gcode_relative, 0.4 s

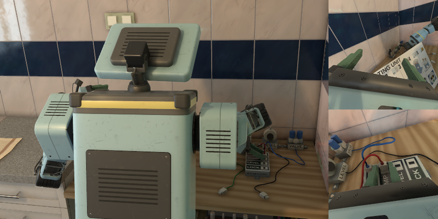R 553 -412 52, -3 -86 -51, -100 4 0, 29. L 506 252 347, 56 -83 -7, -77 -49 -40, 110. Base. Camera -1038 -292 956, 90 18 -39, 17 -98 -6

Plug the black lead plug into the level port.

T1 G91 G1 X0.6 Y5.6 Z4.0 A1.6 B0.2 C0.0 S30.2
